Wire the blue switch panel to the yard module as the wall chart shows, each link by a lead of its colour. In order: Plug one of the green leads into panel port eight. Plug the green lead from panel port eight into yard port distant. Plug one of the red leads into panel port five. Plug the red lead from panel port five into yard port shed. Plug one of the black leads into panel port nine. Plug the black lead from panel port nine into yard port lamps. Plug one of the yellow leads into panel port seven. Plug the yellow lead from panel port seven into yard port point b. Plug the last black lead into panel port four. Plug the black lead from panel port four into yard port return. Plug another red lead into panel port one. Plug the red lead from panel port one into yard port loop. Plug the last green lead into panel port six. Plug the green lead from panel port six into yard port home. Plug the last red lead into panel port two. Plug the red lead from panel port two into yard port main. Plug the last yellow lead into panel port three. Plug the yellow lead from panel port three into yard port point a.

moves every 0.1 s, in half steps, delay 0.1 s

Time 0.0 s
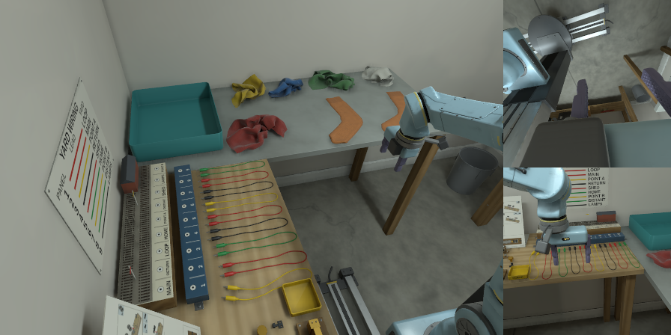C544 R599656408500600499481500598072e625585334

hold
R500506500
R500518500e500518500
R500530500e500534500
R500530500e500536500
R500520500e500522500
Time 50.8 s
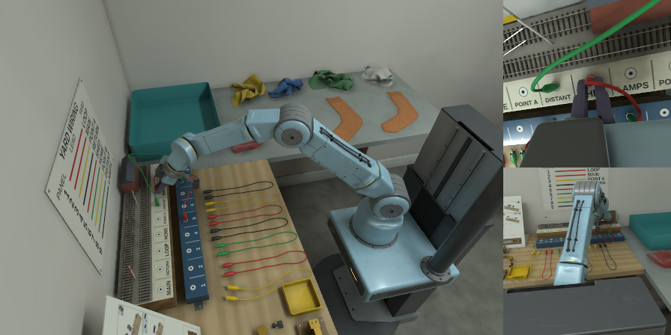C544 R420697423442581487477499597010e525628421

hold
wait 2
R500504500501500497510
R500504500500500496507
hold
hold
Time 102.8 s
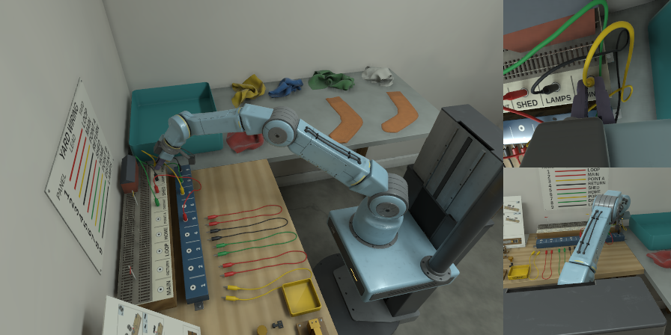C544 R412697451444582486477501597010e519642439

hold
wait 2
R500504500502500499510
R500504500501500497507
R500502500
R500500500500500500500
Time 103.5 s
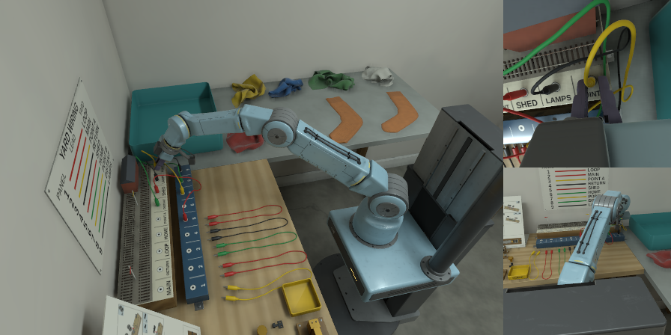C544 R413698451445582486477501597017e519643439

R504494500
R511486500
R522466500
R530444501
R539420502498502501500
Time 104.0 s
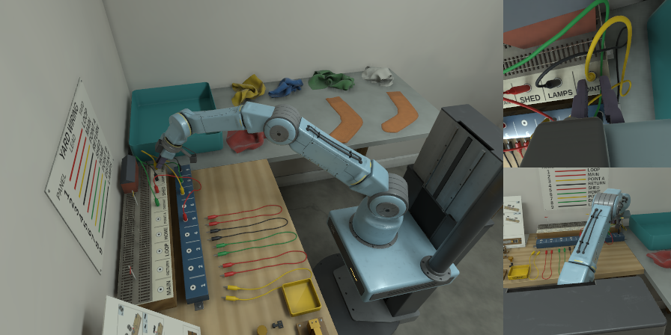C544 R415694451445582486477501597018e521639439

R544406498497506497500
R549414494491520486500
R552444491479544472500
R550472490471564464500
R545486489471574462500
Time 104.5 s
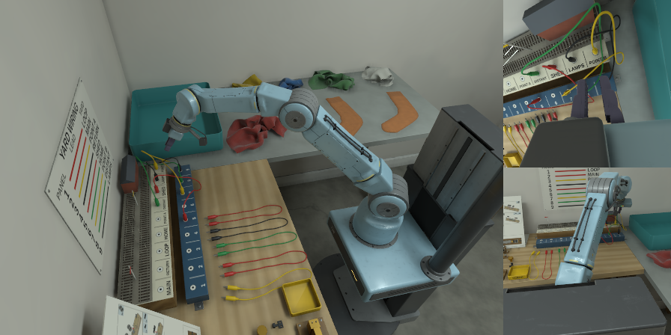C544 R428674450451586488495511599018e531624434

R541496491471580464500
R540500493475584467500
R542502493477588472500
R542502493479590478500
R545500494479590484500
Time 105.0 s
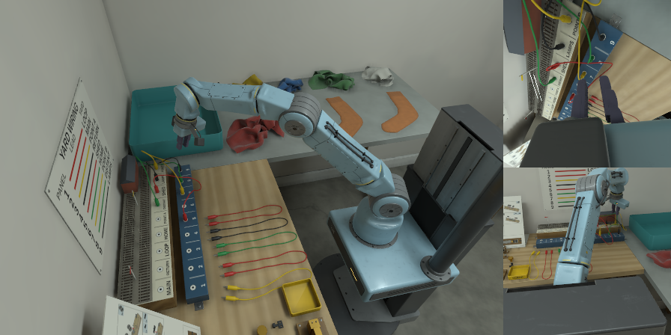C544 R439672448473596493568524569018e530622425

R545500496479590491500
R545500496477590496500
R545500496476592498500
R545500496474590504500
R547498495471588509500
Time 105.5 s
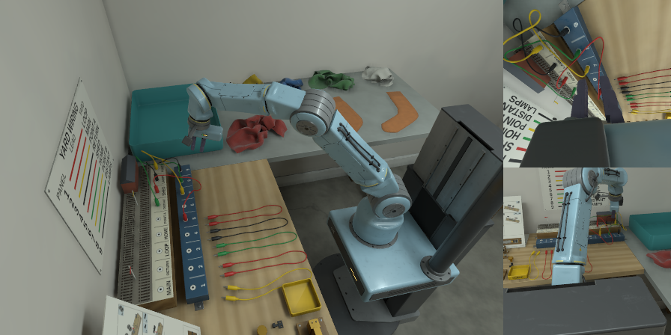C544 R453672447475597494595523479018e540612415

R546500498467584515500
R544506496463580520500
R540516498460574524500
R537526497457568527500
R527532498459554526500
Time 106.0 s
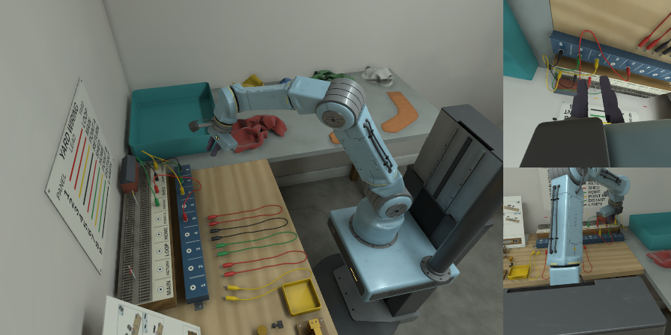C544 R464674446455589489555518418018e552603411

R516534498469534525500
R508536499478520526500
R506540498482512526500
R501546497487506526500
R495552498491502527500
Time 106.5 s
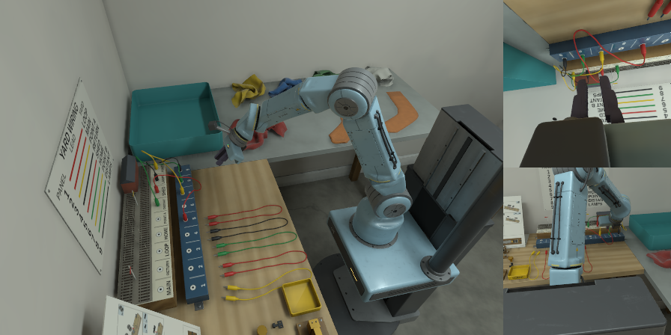C544 R468683445432571483524501403018e558600416

R496550500494500524500
R496544501497500514500
R496534501
R497518499501500502500
hold
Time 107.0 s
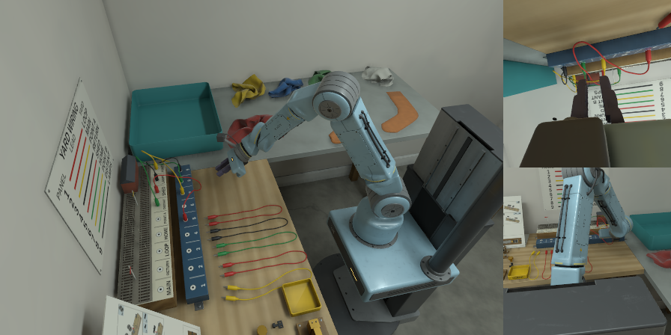C544 R467696445421558481523500403018e549605420

hold
R500500500
B500502500
B500509500
B500521500
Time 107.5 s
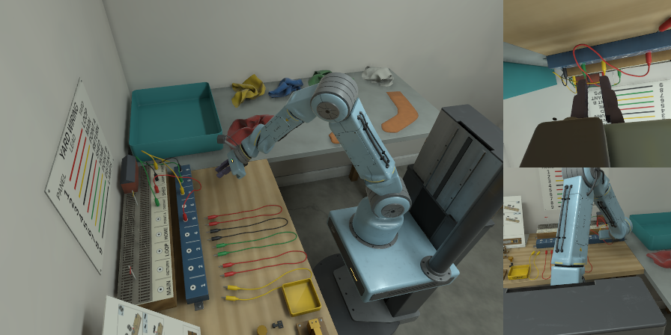C544 R467696444421558481523500403018e549605419

B499534499
B498546499
B498553499
B499558499
B499560499
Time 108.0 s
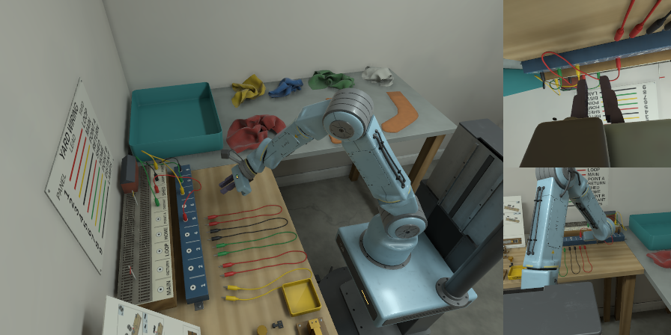C544 R472696423421558482523500403018e554605401

B498557499
B498552499
B498545499
B499534499
B500521499
